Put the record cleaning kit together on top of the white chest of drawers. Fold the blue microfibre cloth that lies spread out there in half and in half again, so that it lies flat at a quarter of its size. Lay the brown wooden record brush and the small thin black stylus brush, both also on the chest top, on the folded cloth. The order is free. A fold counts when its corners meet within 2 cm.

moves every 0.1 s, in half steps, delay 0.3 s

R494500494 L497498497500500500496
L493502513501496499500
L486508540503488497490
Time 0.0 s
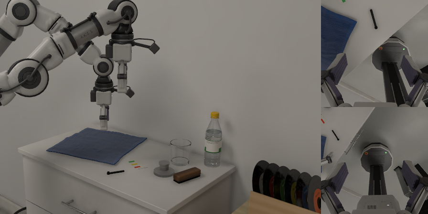C516 R473575545500600500508500400096e414561511 L451624604500600500508500400096e386524599

L477516571504480493500
L472522593506474492494
L466524605507470490500
L465526612508466492493
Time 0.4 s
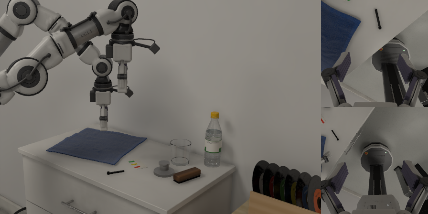C516 R473575545500600500508500400096e413560511 L450625609501600501513501401086e385524602

L465526612508466492500
L465526612510466490494
L465526612511466492500
L465526612511466492494
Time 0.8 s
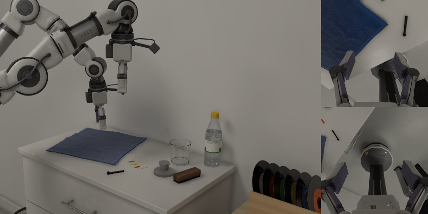C516 R473575545500600500508500400096e413560511 L444631630507600505533502406072e380525623

L465526615511466492500
L465526615510466490494
L465526615511466492500
L463526613511466492493
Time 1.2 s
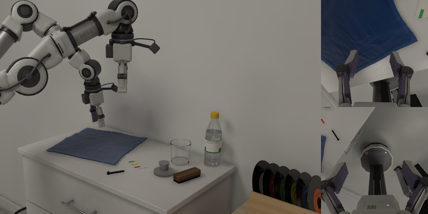C516 R473575545500600500508500400096e413560511 L437636652511599511553504415060e370532646

L465524615511466492500
L465524615510466490494
L463524613508466492500
R493502496 L462526615510466493494
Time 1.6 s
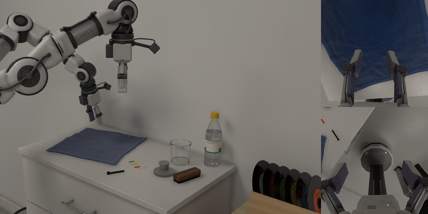C516 R473575545500600500508500400096e413560511 L431642675514597519571504430046e358545666

L462526615511466492500
L463528613511466492500
L465534606508472494500
L465542600506482497500
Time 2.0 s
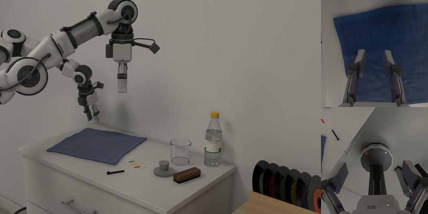C516 R473575545500600500508500400096e414560511 L425647697514595527585502447033e345562679

L470544583
L476538566
L484524541
L490508518
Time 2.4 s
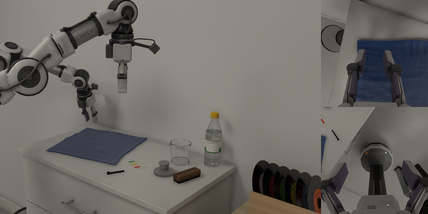C516 R473575545500600500508500400096e414561511 L418657720513594532592500462033e338578686

R493500493
hold
L496496496501500499500
hold
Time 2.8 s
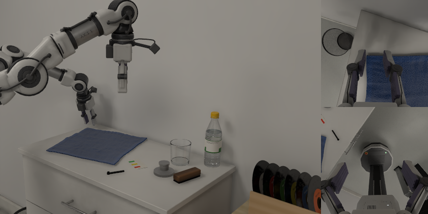C516 R473575545500600500508500400096e414560511 L417660726513594533592500462033e339579686

hold
L494498497
L494502497
L494504497
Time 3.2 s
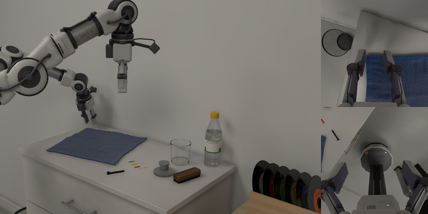C516 R473575545500600500508500400096e414561511 L417660725514593533592500462033e338580686

L494506497
L494506497
L494506497
L496508496
L496508496
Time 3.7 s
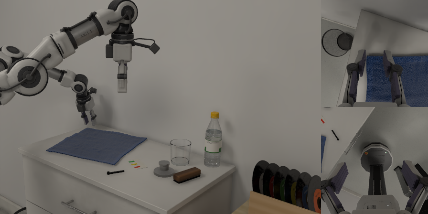C516 R473575545500600500508500400096e414561511 L416662725514593533592500462033e339580686

L496508496
L496508499
L496508499
L494508497
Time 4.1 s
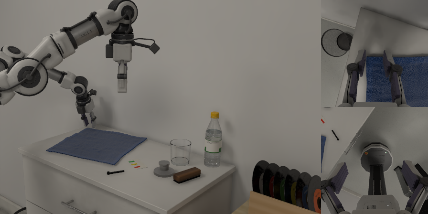C516 R473575545500600500508500400096e414561511 L416664725514593533592500462033e340580686

L496508496500500500497
L496510496500500500496
L494496497500500500509
hold
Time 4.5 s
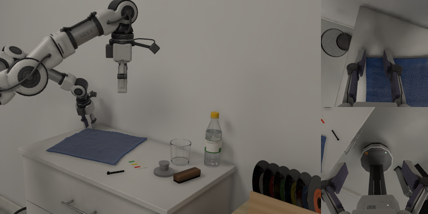C516 R473575545500600500508500400096e414561511 L416666725514593533592500462033e341580686

L496498499
hold
hold
hold
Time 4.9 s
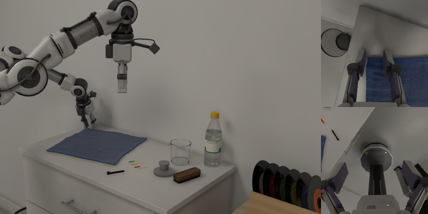C516 R473575545500600500508500400096e414561511 L416666725514593533593499462032e341580686

L496500499
L497502497500500500490
L500502494
L503502494501500501490
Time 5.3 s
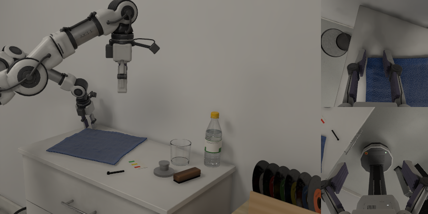C516 R473575545500600500508500400096e414561511 L416666725514593533592500462032e341580686

L506502494501500501490
L507502493500500500490
L507502493500500500494
L506502494500500500495
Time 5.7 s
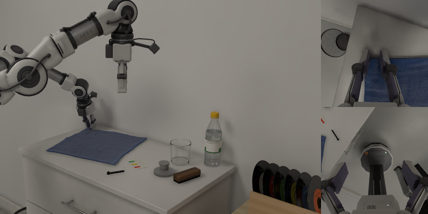C516 R473575545500600500508500400096e414561511 L418666725514593534592500462012e344578685

hold
L500502497
hold
hold
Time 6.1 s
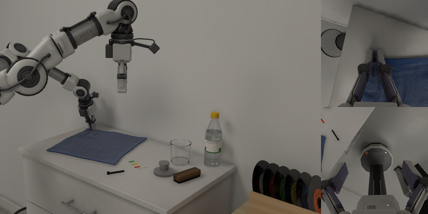C516 R473575545500600500508500400096e414560511 L419666724514593534592500462004e346576684

hold
L506484494
L517464489
L534440483
L542424477
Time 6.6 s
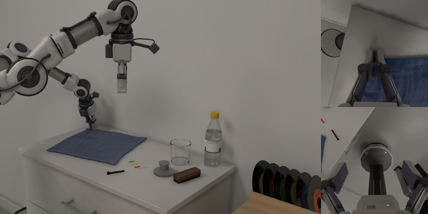C516 R473575545500600500508500400096e414561511 L420666724514593534592500462004e347575684

L551416475501500499500
L557418472
L564426470501500499500
L568436469
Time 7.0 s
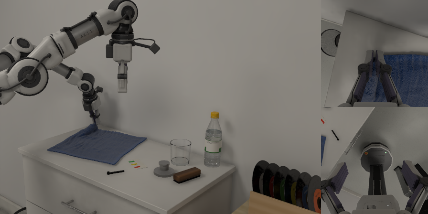C516 R473575545500600500508500400096e414560511 L426657722513593534593500462004e352569681

L575446465501500499500
L582456463
L586470462503500497500
L586482462
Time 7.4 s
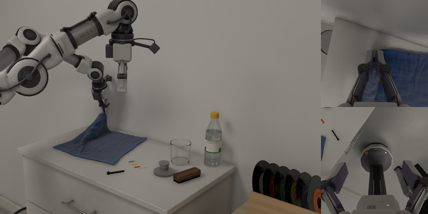C516 R473575545500600500508500400096e414561511 L438643716514593534593500462004e364558672

L575496465
L561504470501502499500
L534506483
hold
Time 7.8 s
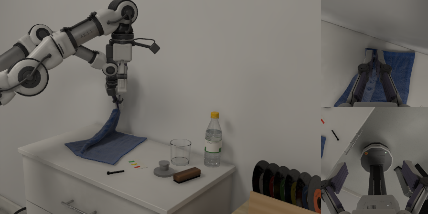C516 R473575545500600500508500400096e414561511 L458636708514592536593500463004e385556657

L497498497
hold
hold
hold
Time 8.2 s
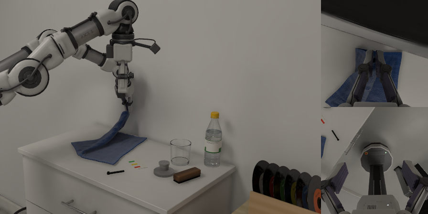C516 R473575545500600500508500400096e414561511 L464638705514592536592500462004e389558654

hold
L494494497
hold
L494494497
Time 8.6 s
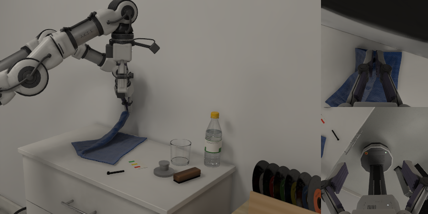C516 R473575545500600500508500400096e414561511 L464638705515592536592500462004e389558654

hold
hold
hold
L511518489
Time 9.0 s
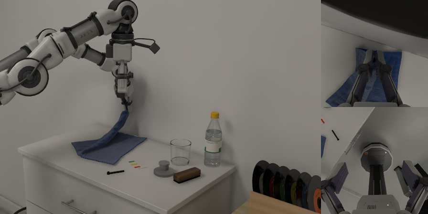C516 R473575545500600500508500400096e414560511 L464637705515592536592500462004e389558654

L530540482499500501500
L545562475496500501500
L552574473496500501500
L551580475
L547578476497502500500
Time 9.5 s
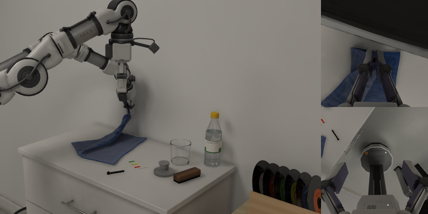C516 R473575545500600500508500400096e414561511 L468642703514593535593500462004e392561652

L537566480
L525550486
L513526490
hold
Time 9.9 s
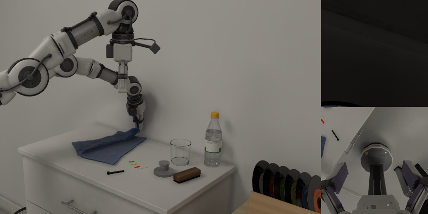C516 R473575545500600500508500400096e414560511 L478658699513594533592501462004e404577646

hold
hold
hold
hold
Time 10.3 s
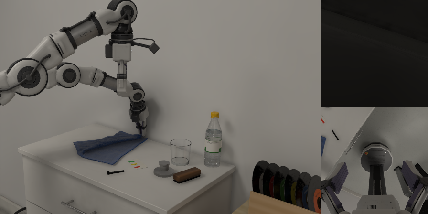C516 R473575545500600500508500400096e414561511 L481663697513594533592500461004e408586643

L493500496
L489500492501498499528
L486498489
L487490487500500500500
L489470486
L486454483
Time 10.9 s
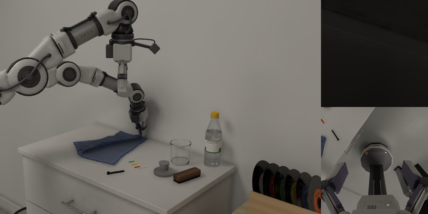C516 R473575545500600500508500400096e413560511 L480664697514594533592500462009e407584644

L466440475496502501500
L441442469492506506500
L411458465486510508500
L391480462483514511500
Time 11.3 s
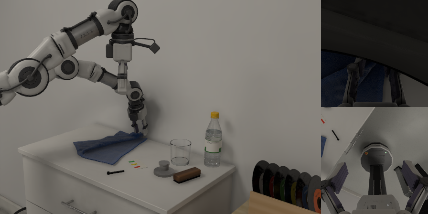C516 R473575545500600500508500400096e414561511 L479660695514593533592500462032e405577644

L381494460480516511500
L381498460479516513500
L380498459480514514500
L381498460480514514497
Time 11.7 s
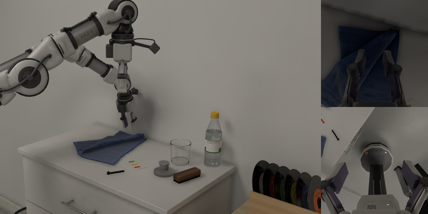C516 R473575545500600500508500400096e414561511 L464652688512596525590500456032e393559650

L381498460480516514497
L380500462480514514497
L383508462483512511500
L392514463489506508500
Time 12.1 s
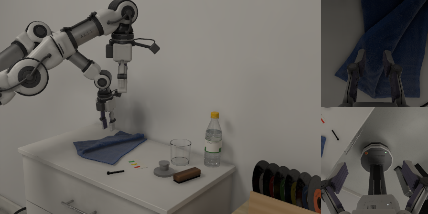C516 R473575545500600500508500400096e414560511 L441651681507599511584501446032e374552662

L412518469
L434516476
L463510486500500503500
hold
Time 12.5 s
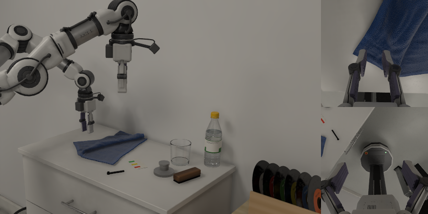C516 R473575545500600500508500400096e414560511 L420653674501600500580499440029e350558677

hold
hold
hold
hold
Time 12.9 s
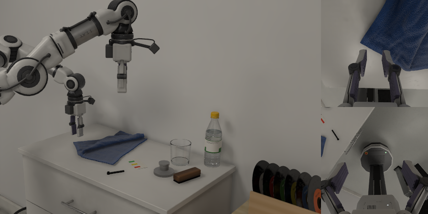C516 R473575545500600500508500400096e414560511 L412655671500600500580499439029e340568683

hold
L494498500
hold
hold
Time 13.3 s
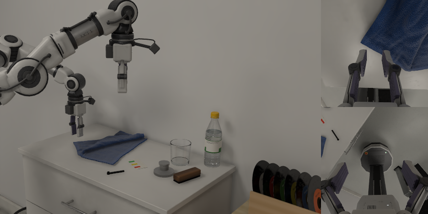C516 R473575545500600500508500400096e414561511 L412655671500600500580500439029e341568683

L496498499
hold
hold
L492512506
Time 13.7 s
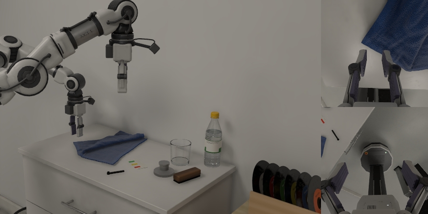C516 R473575545500600500508500400096e414561511 L411655671500600500580500439029e340569683

L489530514
L486544520
L484546521
L487538513
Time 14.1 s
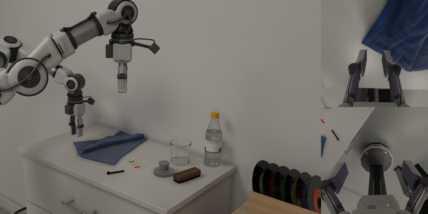C516 R473575545500600500508500400096e414561511 L411656672500600500580500439029e339570683

L492528503500500500491
L499514496
L504504493501500499490
L504504493500500500490
